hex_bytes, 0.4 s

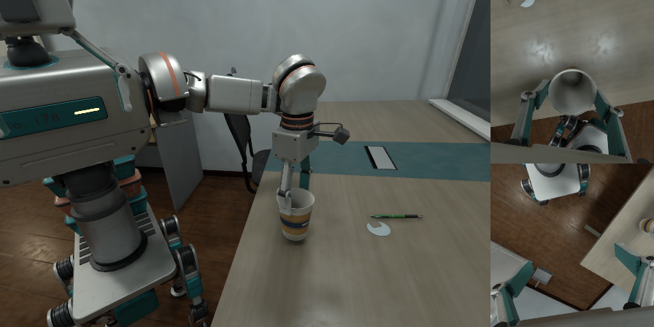R -264 93 348, 0 100 0, 85 0 52, 144. L 92 350 478, 0 100 1, -61 1 -79, 84. Camera 485, -4 46 88, 100 8 0

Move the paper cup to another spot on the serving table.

80080080080080080000288EBF78608088016E26B5
